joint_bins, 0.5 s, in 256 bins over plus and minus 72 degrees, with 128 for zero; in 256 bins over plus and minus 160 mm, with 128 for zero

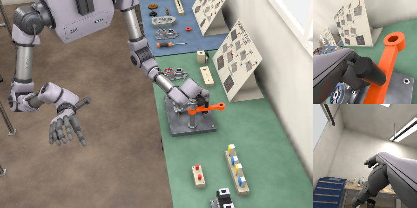R joints 2 25 129 146 50 -109, 569 -331 465, 88 -15 -44, 32 -50 80, 96, tips 15 -12 123, 26 105 124, 5 106 125, -16 106 122, -40 102 103. L joints 10 1 71 -34 -96 113, 408 383 82, 0 0 -100, 38 -93 0, 21, tips 15 -29 123, 22 -64 125, 5 -66 125, -11 -40 64, -27 -38 57. Torso joints 681. Base. Camera 1423 -562 1333, -63 41 -66, 60 80 -7

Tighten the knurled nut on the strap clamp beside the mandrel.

128 128 128 128 128 128 255 128 128 128 128 128 128 128 128 128 128 128 128 128 128 128 107 130 152 126 165 72 10 128 125 127 128 131 127 128 130 127 128 128 124 128 128 126 128 128 128 128
